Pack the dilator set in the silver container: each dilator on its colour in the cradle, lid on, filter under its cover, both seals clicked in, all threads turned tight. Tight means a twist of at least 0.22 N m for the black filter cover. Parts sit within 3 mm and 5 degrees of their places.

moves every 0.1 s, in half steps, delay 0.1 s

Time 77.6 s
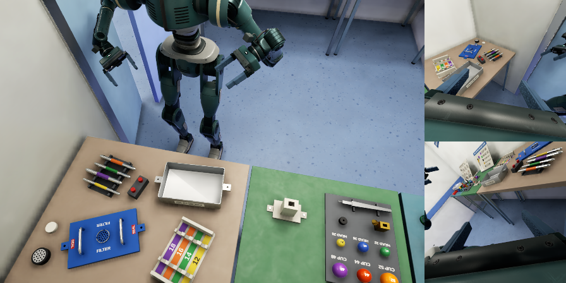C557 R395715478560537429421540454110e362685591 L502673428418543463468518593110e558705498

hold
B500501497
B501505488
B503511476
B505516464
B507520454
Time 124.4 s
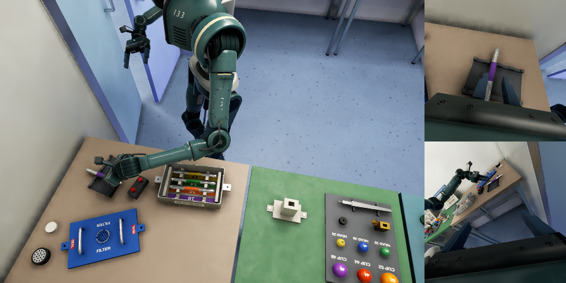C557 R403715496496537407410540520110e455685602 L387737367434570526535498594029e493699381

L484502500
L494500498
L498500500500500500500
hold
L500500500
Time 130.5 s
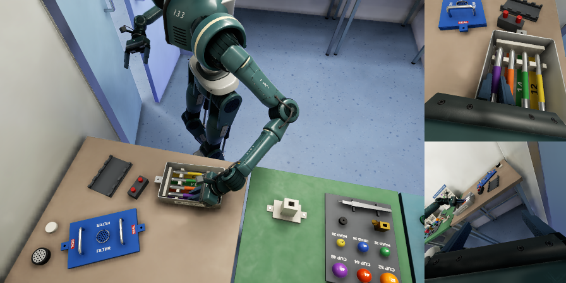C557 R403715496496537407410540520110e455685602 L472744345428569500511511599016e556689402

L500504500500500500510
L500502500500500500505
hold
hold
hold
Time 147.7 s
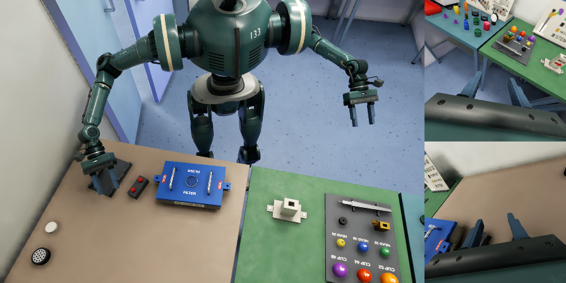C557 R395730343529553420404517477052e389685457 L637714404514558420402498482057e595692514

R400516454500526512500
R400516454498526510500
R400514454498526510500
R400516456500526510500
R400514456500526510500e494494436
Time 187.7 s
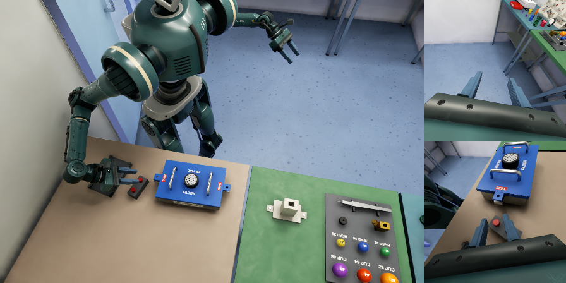C557 R422733362571566525532501405033e372693422 L587714501565558450440498420057e481692552

R510532506
R502524502500500500500
R500512500
hold
hold
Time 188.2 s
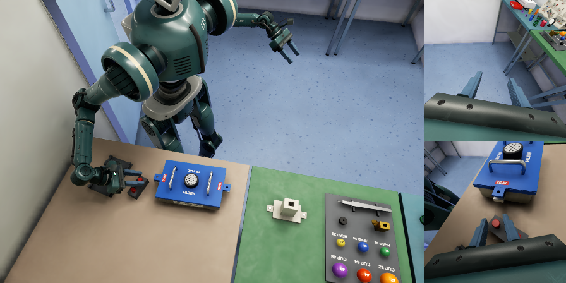C557 R423740363571566525532501405033e373694422 L587714501565558450440498420057e481692552

R500500500500500500467
hold
hold
hold
hold
hold
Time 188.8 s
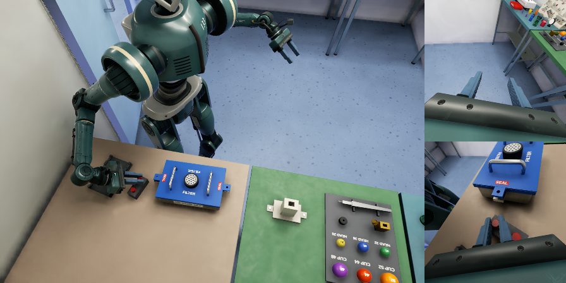C557 R423740363571566525532501405015e373694422 L587714501565558450440498420057e481692552

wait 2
R500488500
R500474500
R502452500
R510434502
R532430502
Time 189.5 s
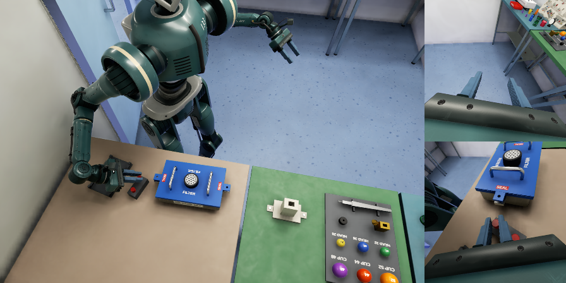C557 R424732363571566525532501405015e371692422 L587714501565558451440499420057e481692552

R554438500
R566462500
R564490502
R546506502
R526512500
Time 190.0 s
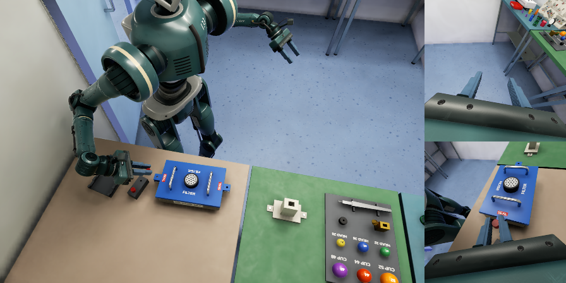C557 R438722363571566525532501405015e372694418 L588714501565558451440499420057e481692552

R510510500
R502506500
hold
hold
hold
R502510500
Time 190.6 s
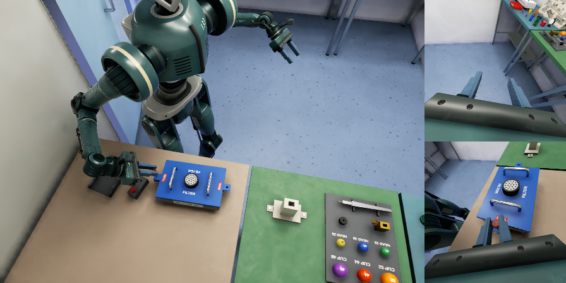C557 R441723363571566525532501405015e372695418 L587714501565558450440498420057e481692552

R502522502
R500528502
R500530500e512512508
R500528500
R500530500
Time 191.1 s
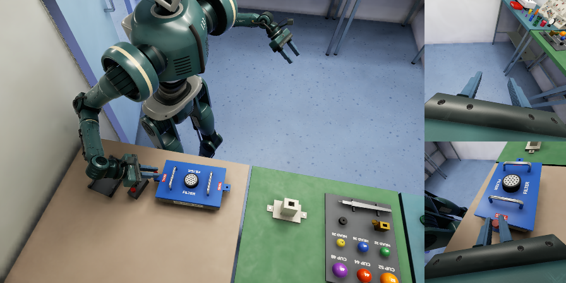C557 R441729364572565525532501405015e375697419 L587714501565558450440498420057e481692552

R502530500
R502530500
R502524502
hold
hold
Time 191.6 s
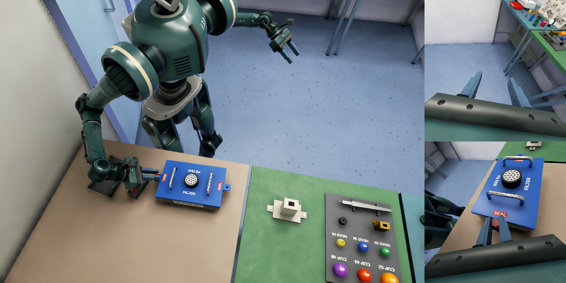C557 R441732364572565525532501405015e375698419 L587714501565558450440498420057e481692552

hold
R502520500
R502522500
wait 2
R502516500
R502510500
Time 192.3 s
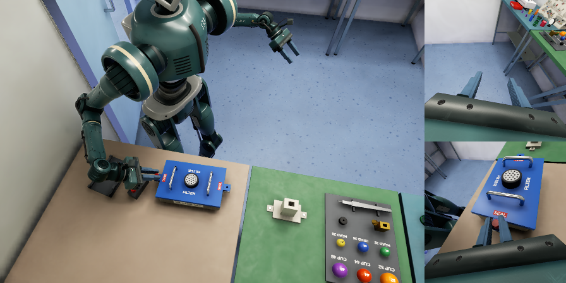C557 R441732364572565525532501405015e375698419 L587714501565558450440498420057e481692552

R500502500
R500498500
R500496500
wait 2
R500496500500500500514
hold
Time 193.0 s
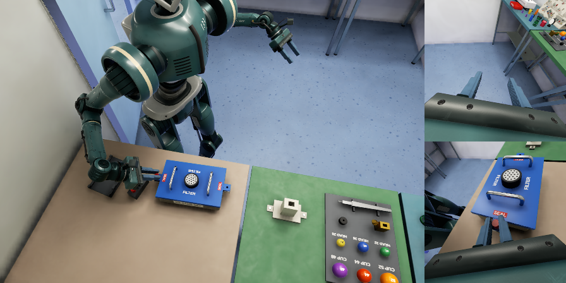C557 R441732364571566525532501405015e375697419 L587714501565558451440499420057e481692552

hold
hold
hold
R498498500
hold
hold
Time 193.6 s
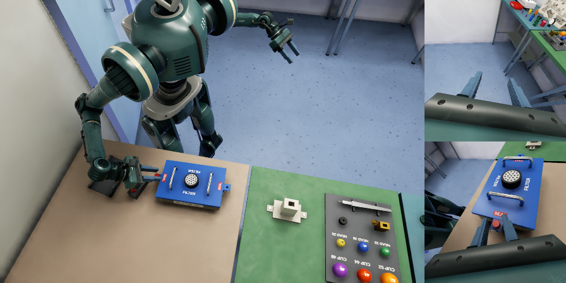C557 R441732364571566525532501405029e375697419 L587714501565558450440498420057e481692552

hold
hold
R500490500
R500478500500500500503
R494466498500502500500
R484462494500504500500
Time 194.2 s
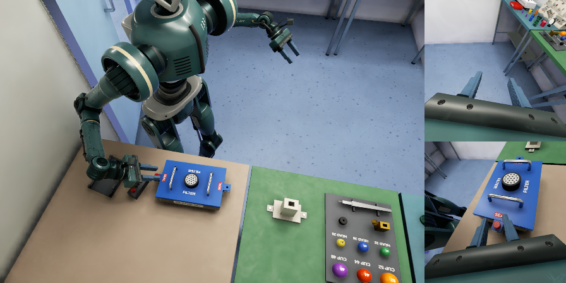C557 R440727363571566524531501405032e374696419 L588714501565558451440498420057e481692552

R466476486500510500500
R448500476500514500500
R434518468500520500500
R426524464498522500500
R426526468498522500500
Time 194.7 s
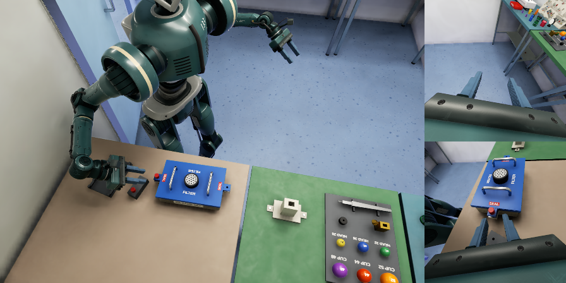C557 R426727357574566513517501401032e372693423 L587714501565558450440498420057e481692552

R436524472500518500500
R456516480500512502500
R474510488500508502500
R488504494
R496502498
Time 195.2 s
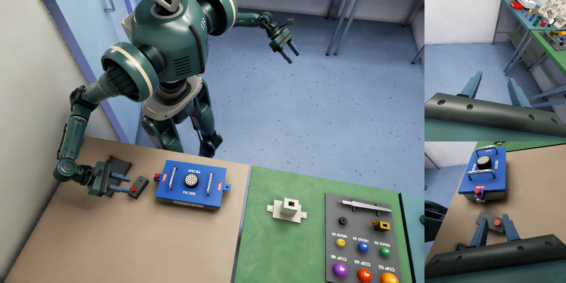C557 R415731352575566505506501400032e372692423 L587714501565558450440498420057e481692552

hold
hold
R500500500
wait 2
R506506500
R512514502
R516526502
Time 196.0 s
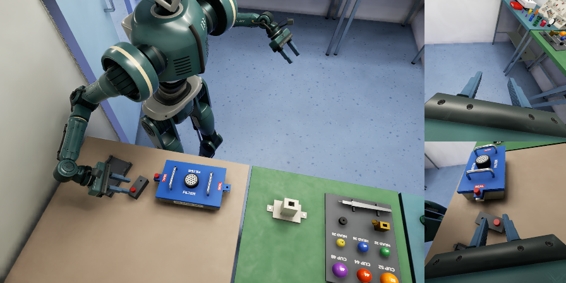C557 R416733352575566505506501400032e372693423 L587714501565558450440498420057e481692552

R516534502500500498500
R512532502
R504524500
R500512500
hold
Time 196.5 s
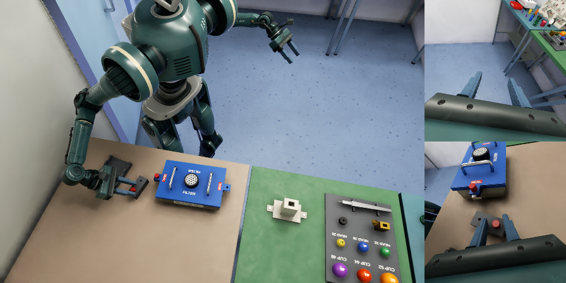C557 R418739352575565505507501400032e375696423 L587714501565558450440498420057e481692552

hold
R500500500500500500468
hold
hold
hold
